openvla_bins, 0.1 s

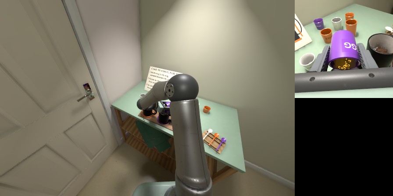R 168 57 742, 89 8 44, 32 59 -74, 52. Camera 668, 0 -78 -63

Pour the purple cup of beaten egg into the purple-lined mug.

132 126 126 123 119 139 98
